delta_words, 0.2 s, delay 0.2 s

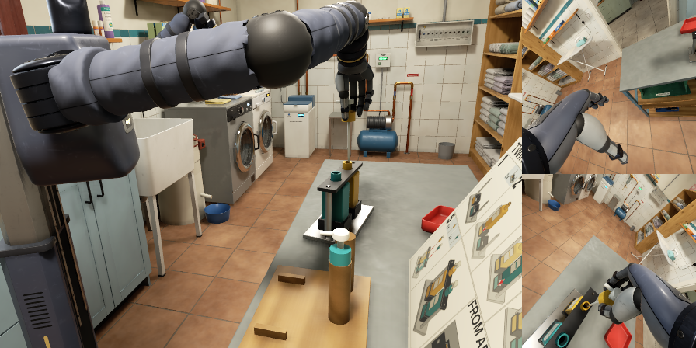R 194 156 868, 1 100 0, 33 -1 94, 25, tips 16 25 124, 21 65 126, 4 66 125, -13 60 122, -28 62 110. L -100 79 1292, 0 100 0, -98 0 -21, 96, tips 15 12 123, 21 -106 124, 4 -106 125, -13 -107 122, -28 -104 102. Base. Camera 425, -2 32 95, 100 5 0

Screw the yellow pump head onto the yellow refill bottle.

R left 1 down 60 near 1 tipnear 1 ccw 1 close 16t500507499i500497499m500497499r500501500 L right 0 B500500500
